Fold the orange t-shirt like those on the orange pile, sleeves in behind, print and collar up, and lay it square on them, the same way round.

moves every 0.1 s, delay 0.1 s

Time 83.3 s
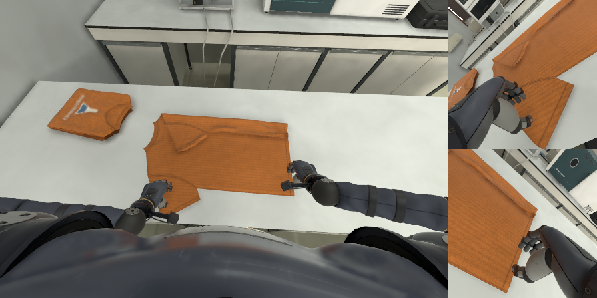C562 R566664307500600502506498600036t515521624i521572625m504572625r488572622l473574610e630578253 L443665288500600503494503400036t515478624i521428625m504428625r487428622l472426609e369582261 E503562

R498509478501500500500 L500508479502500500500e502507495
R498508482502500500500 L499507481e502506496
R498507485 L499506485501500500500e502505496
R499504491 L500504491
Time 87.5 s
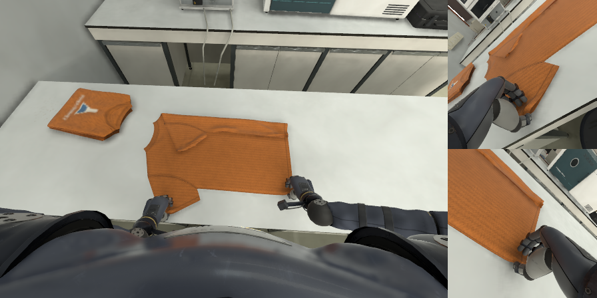C562 R566676299501600505505495600020t515528624i521564625m504562625r488562622l473565610e628583251 L443676279500600505495505400022t515474624i521436625m504437625r487438622l472436609e372589259 E503562

R501502504t500505500i500496500m500495500r500494500l500494500 L500502504t500496500i500504500m500505500r500505500l500506500
R501502504t500506500i500496500m500495500r500494500l500494500 L500502504t500495500i500504500m500505500r500505500l500506500
R500502504t500506500i500496500m500495500r500494500l500494500 L500501504t500495500i500504500m500505500r500505500l500506500
R500501504t500506500i500496500m500495500r500494500l500494500 L500502504t500494500i500504500m500505500r500506500l501506500
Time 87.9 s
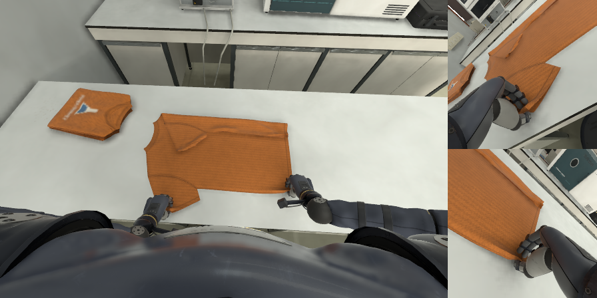C562 R566676300501600505505495600010t515532625i521559625m504557626r488554622l472558610e627583251 L443676280500600505495505400013t515470624i521441625m504443625r487444622l472444609e372589259 E503562

R501502503t500507500i500496501m500495500r500494500l500494499 L500502504t500495500i500504500m500505500r500506500l501506500
R500501503t500506500i500496501m500495500l500494499 Lt500494500i500504500m500505500r500506500
Rt500507499i500494500m500495500r500497499 L500501502t500494500i500504500m500505500r500505500
Rt500509499i500492498m500494499 Lt500494500i500504500m500505500
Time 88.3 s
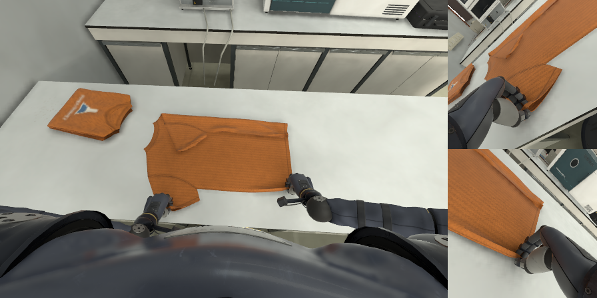C562 R566676301501600505505495600002t515536626i521555626m504552626r487548622l472550609e627583252 L443676281500600505495505400002t515464625i521446625m504449625r487451622l473450610e372589259 E503562

Rt501511497m500497498 Lt500493500i500504500
R501502500t503526490i499487495m500493496 L500502500t500491499i500505499
Rt505538482i498480491m501489494 Lt500495499i500505499m500501499
Rt505542478i497478489m501487493 Lt502482493i499508497m501506497
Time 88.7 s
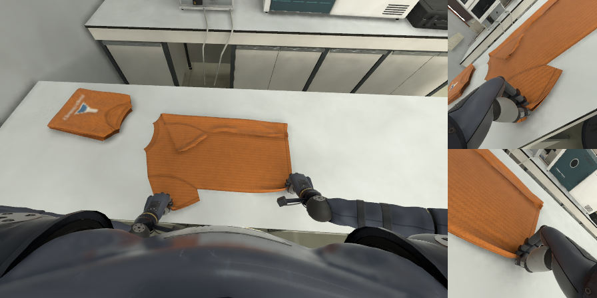C562 R566676301501600505505495600000t515537626i522552626m504551626r487547621l472549609e627583252 L443676282500600505495505400000t515463626i521448626m504451626r487453622l473451609e372589260 E503562

Lt503469486i498515493m501510495
Lt505458478i498520490m501513493
hold
hold
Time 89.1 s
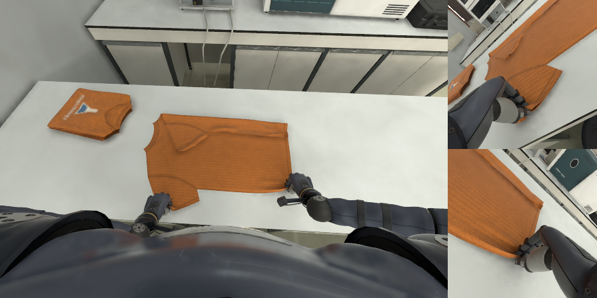C562 R566676301501600505505495600000t515538626i522552626m504552627r487547621l472549609e627583252 L443676282500600505495505400000t513461625i519449626m504452626r487453622l473451609e372589259 E503562

hold
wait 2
L500501500
R501500500 L500497502498500500500
R501497501 L500492505496500500500
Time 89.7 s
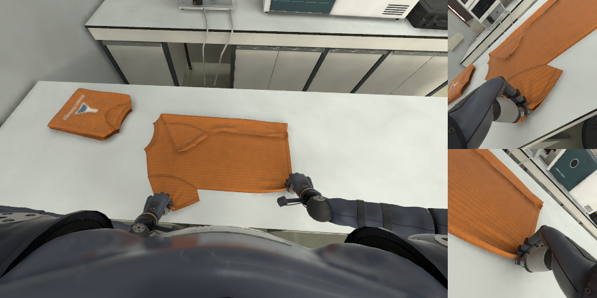C562 R566676301501600505505495600000t515538626i522552626m504552627r487547621l472549609e627583252 L443676282500600505495505400000t515461625i521449626m506451626r487453622l473451609e372588259 E503562

R501495502 L501487506496500500500
R500494502 L501485507495500500500
R500493501499500501500 L501484507495500500500
R500493502 L501483509495500500500
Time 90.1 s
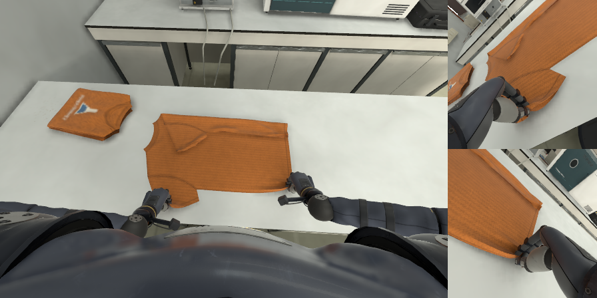C562 R566674301501600505505495600000t515538626i522552626m504552627r487547621l472549609e628582251 L443671284500600498495498400000t515461625i521449626m506451626r487453622l473451609e370585260 E503562

R501492503 L500483510494500500500
R501493503499500500500 L500483511493500500500
R501493503 L501483513494500500500
R500493503498500500500 L501483513494500501500
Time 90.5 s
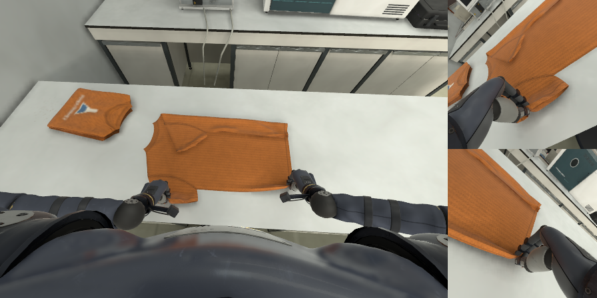C562 R566671303500600503505497600000t514538626i522552626m504552627r487547621l472549609e629580251 L443663288500599489495489401000t515461625i521449626m506451626r487453622l473451609e368580263 E503562

R500492505498500500500 L501482514494500501500
R501492506497500500500 L501482516494500500500
R501492507497500500500 L500482518494500500500
R500492508497500500500 L501482519493500500500
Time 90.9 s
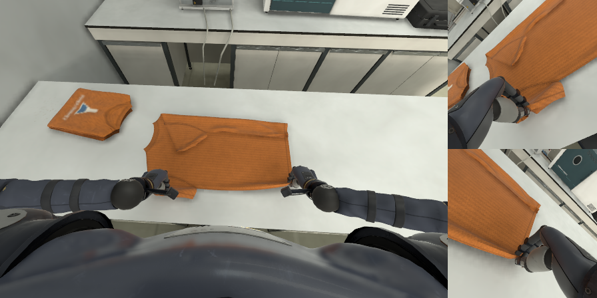C562 R566667305500600500505500600000t514538626i522552626m504552627r487547621l472549609e630578252 L444656294499598480495480402000t515461625i521449626m506451626r487453622l473451609e367576266 E503562

R500492508497500500500 L501482520493500501500e501490515
R501492509497500500500 L501482522493500501500
R501493509497500500500 L501482523493500500500
R501494510497500500500 L501483523493500500500
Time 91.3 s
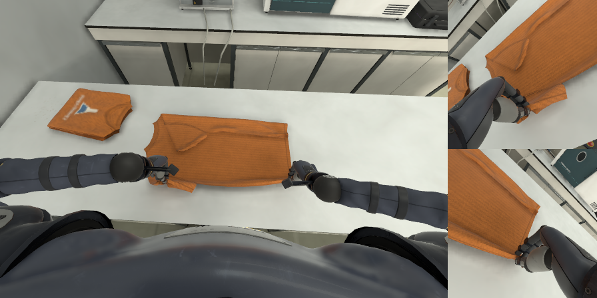C562 R567664308500600496505504600000t514538626i522552626m504552627r487547621l472549609e630576254 L444648303498595470495470405000t515461625i521449626m506451626r487453622l473451609e368572272 E503562

R500494511497500500500 L502484523494500500500
R500494511496500501500 L502484523496500500500
R501494512495500501500 L501483525497500500500
R501494512495500500500 L501483526497500500500
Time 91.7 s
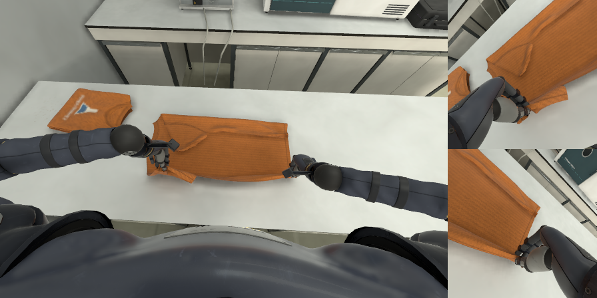C562 R567661313499599490505510599000t514538626i522552626m504552627r487547621l472549609e630575257 L444640312498593463495463407000t515461625i521449626m506451626r487453622l473451609e370570277 E503562

R501495512495500500500 L502485526
R501496513495500500500 L502486527498500501500
R500497513496500500500 L501489528497500501500
R500498513496500500500 L501492528498500500500e509497516
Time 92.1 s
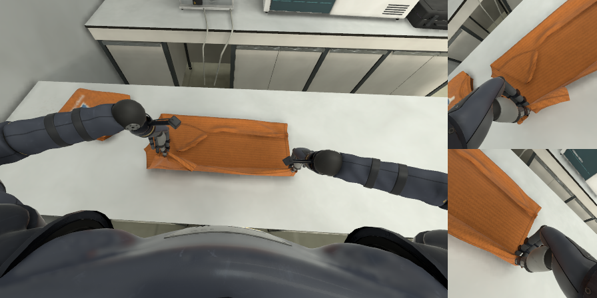C562 R567659318499598483505517598000t514538626i522552626m504552627r487547621l472549609e629574261 L445634324498591459496459409000t515461625i521449626m506451626r487453622l473451609e372569284 E503562

R501499513495500500500 L501498528499500500500
R501501513495500500500e496498514 L502502528
R501503513495500500500 L502506528
R501505513495500501500 L501508529
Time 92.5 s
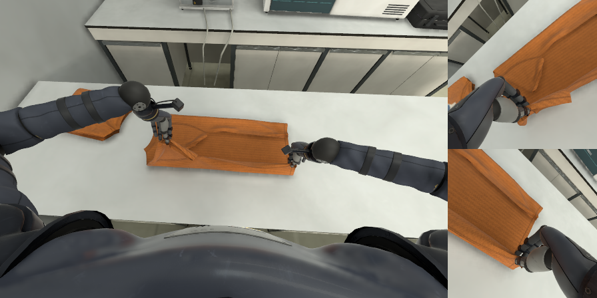C562 R567659323499597476505524597000t514538626i522552626m504552627r487547621l472549609e627574266 L446633336498591458495457410000t515461625i521449626m506451626r487453622l473451609e377569290 E503562

R500506512495500501500 L501510528
R500506512496500500500 L502511527
R500506511496500500500 L502512525
R501507509496500500500 L501513524
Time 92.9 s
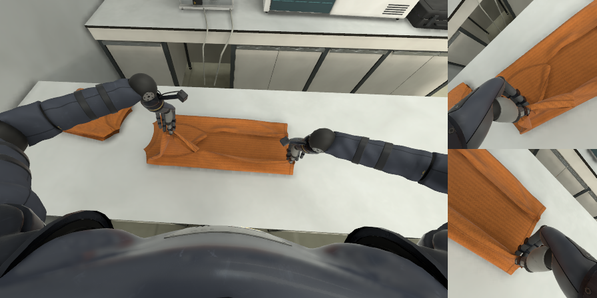C562 R567662328498595469505531595000t514538626i522552626m504552627r487547621l472549609e625576271 L446638348498590457495457410000t515461625i521449626m506451626r487453622l473451609e382572296 E503562

R501506508497500500500 L501514522
R500506507497500500500 L501515520
R500505506 L501516518m499513493
R501505506498500500500 L501518518e513505509
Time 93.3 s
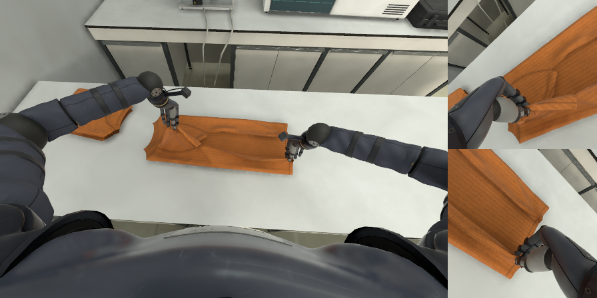C562 R568665331498593464505536593000t514538626i522552626m504552627r487547621l472549609e622577275 L447644358498590457495457410000t515461625i521449626m506451626r487453622l473451609e388575301 E503562

R500506506498500500500 L500519517
R500506505498500500500 L500519515
R500506504498500500500 L501520514
R500505504498500500500 L501519513
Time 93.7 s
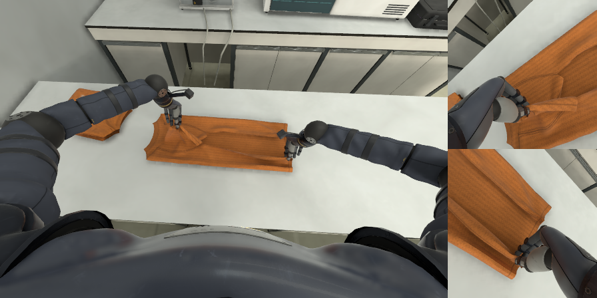C562 R568667334498592461505539592000t514538626i522552626m504552627r487547621l472549609e620579277 L447653365498590457495457410000t515461625i520448626m505451626r487453622l473451609e394578304 E503562

R500505504 L501517512
R501505504499500500500 L501517510
R500505503 L500516509
R500504503499500500500 L500516509
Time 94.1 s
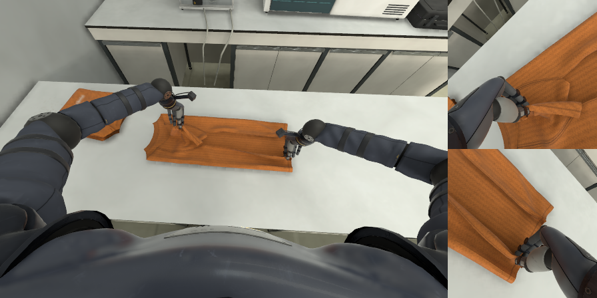C562 R568670335498591459505541591000t514538626i522552626m504552627r487547621l472549609e618580279 L448661370498590457495457410000t515461625i520448626m505451626r487453622l473451609e400582307 E503562

R500504502 L501515508
R500504502 L500514507
R500504502499500500500 L500513505
R500503501 L500512504
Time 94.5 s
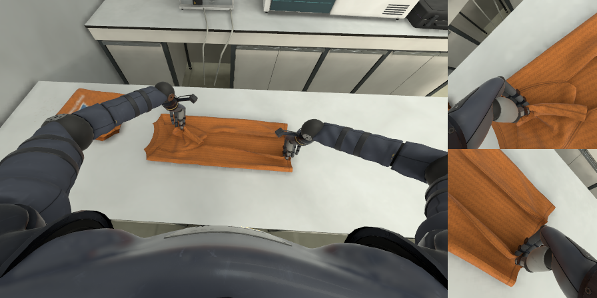C562 R568671336498591459505541591000t514538626i522552626m504552627r487547621l472549609e617581280 L448666373498591458495458410000t515461625i520448626m505451626r487453622l473451609e405585308 E503562

R500501501 L500507503
L500502501
hold
hold
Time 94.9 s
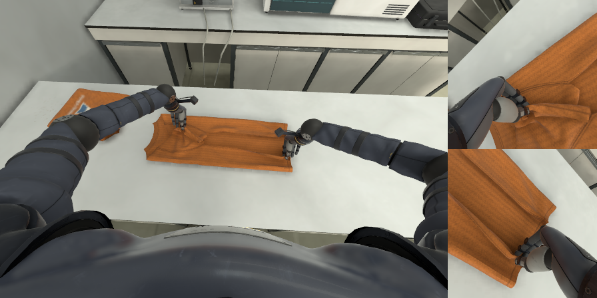C562 R568672337498591458505542590000t514538626i522552626m504552627r487547621l472549609e616581281 L448670374498591458495458410000t515461625i520448626m505451626r487453622l473451609e407586308 E503562

hold
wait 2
R501501502501500500500 L500501502
R501502504502500500500 L500502504502500500500
R501503506502500500500 L501503505503501500500
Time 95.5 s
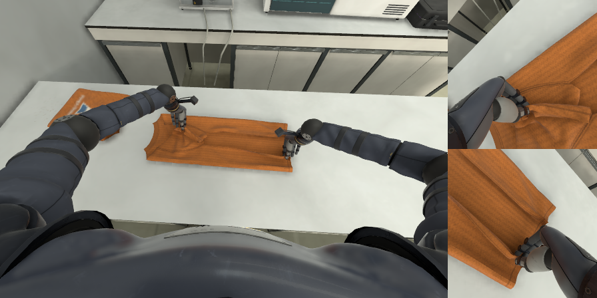C562 R568672337498591459505541591000t514538626i522552626m504552627r487547621l472549609e616581281 L448670375498591458495458409000t515461625i520448626m505451626r487453622l473451609e408586309 E503562

R500503507503500500500 L500504505503501500500
R500503506 L500504505502500500500
R500503505502501500500 L500504504502500500500
R500502503 L500502502
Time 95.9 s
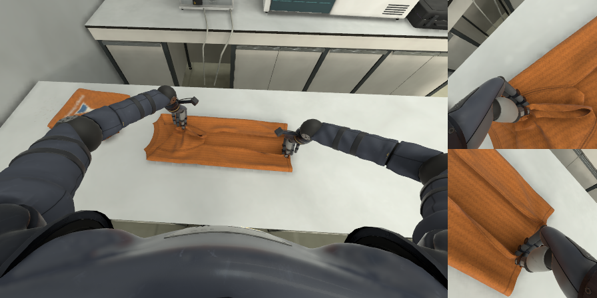C562 R568674340498592462505538592000t514538626i522552626m504552627r487547621l472549609e615582281 L448671377498592462495462408000t515461625i520448626m505451626r487453622l473451609e409587309 E503562

R500501501501500500500
hold
hold
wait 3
R500499500503500500500t505537482i497482492m501489494r500502501l500502501 L500500501503500500500t504465482i499518492m500510494r500497500l499498500
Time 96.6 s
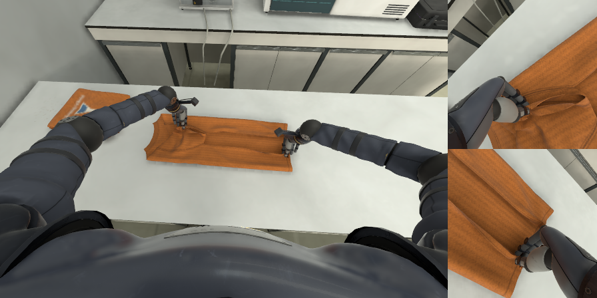C562 R568674341498593463505537593000t514538626i522552626m504552627r487547621l472549609e615583281 L448672377498593462495462408000t515461625i520448626m505451626r487453622l473451609e409587309 E503562

R500499501506500499500t503517492i498497497m500502497r499512502l498510502 L500500501506500499500t502485492i500501498m499496498r500492500l498492501
R500499501507500499500t501493498i499514500m500514499r499521501l499520501 L500500501507499499500t501509498i501486499m500480501r500483501l499480501e490498496
R500499501507500500500t501483499i500519499m501517499r499522500l500521500 L500499501507499499500t500519500i501481500m501479500r500482500l500477500
R500499501507500500500t501478500i500518499m501518500r501515499l501513499 L500499502507500500500t500524501i500481499m502483499r501487500l501484499
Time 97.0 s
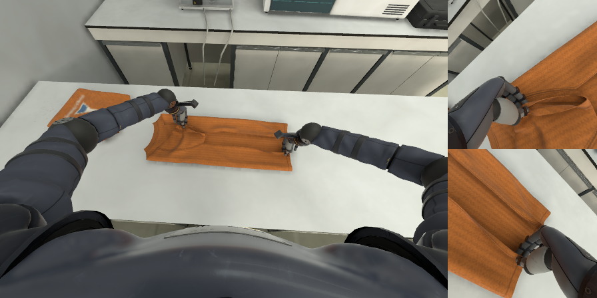C562 R568674342498596470505530595006t515538623i521559625m503560625r487562623l471563610e616583280 L448672378499595470495470405005t515461623i521441625m503440626r487442622l471437611e407587308 E503562

R500499501507500500500t500486501i500511500m500509500l501507499 L500500501507500500500t500514501i500490500m501492499r501491499l501492499
R500499502507500499500t500496500i500503500l501504499 L501500501507500499500t500504500i500497500r500493500
R500500501507500499500e503499496 L500499501507500499500i500501500m500499500
R500500501507500500500 L500499501507500500500i500501500
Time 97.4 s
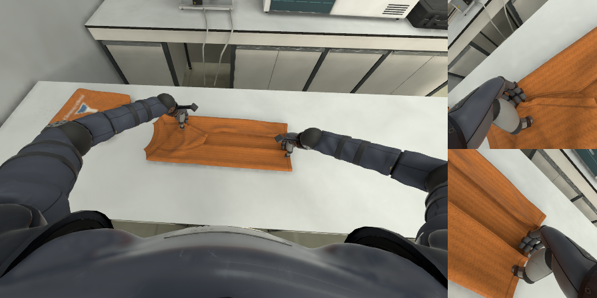C562 R568673343499598481506519598037t515521624i521573625m504573625r488572622l472574609e618584276 L448672379499598480495480402037t515479624i521427625m504428625r488429622l472425610e403587305 E503562

R500499502507500500500 L500500501507500500500
R500500501506500500500 L500500501507500499500
R500499501506500499500 L500499501507500499500
R500499500504500499500
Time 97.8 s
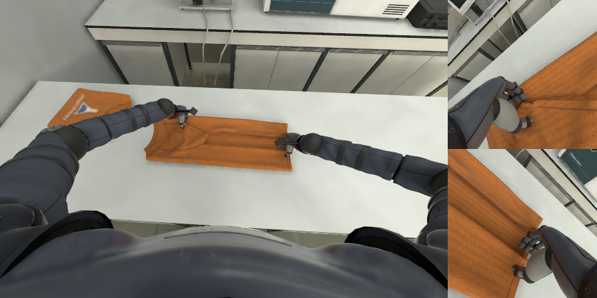C562 R569673344499600490506510599036t515521624i521572625m504572625r488572622l472575609e619584274 L448671380500600491495491401036t515479624i521428625m504428625r487427622l472425610e401589303 E503562

R500500500502500500500
hold
hold
R500494500501497500500 L502494502501501500500
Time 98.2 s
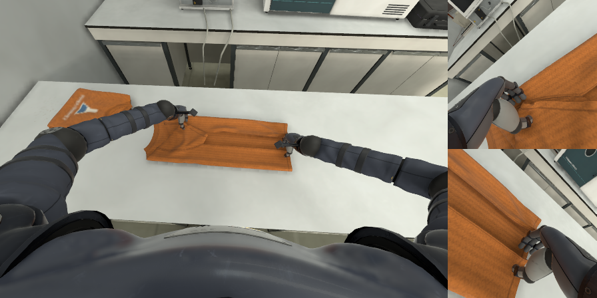C562 R569673344500600493506507600036t515521624i521572625m504572625r488572622l472575609e619585273 L448671380500600493495493400036t515479624i521428625m504428625r487427622l472425610e400589302 E503562

R500487500502495500500 L503487503502502500500
R500483500503494500500 L504482503503502500500
R501482501503494500500 L505482503504503500500
R501483501503493500500 L507483503504504500500
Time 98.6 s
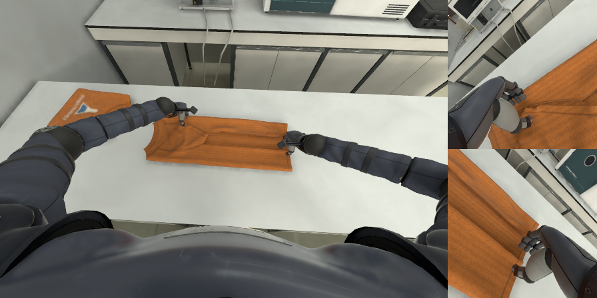C562 R569668344500600496498504600036t515521624i521572625m504572625r488572622l472575609e621582272 L450666382500600496492496400036t515479624i521428625m504428625r487427622l472425610e399588302 E503562

R500486500503491501500 L509485503503505500500
R501490499502490501500 L512487503502506501500
R501491499501490500500 L514489502501508501500e503492507
R502492499500490500500 L516491501501509502500e504492508
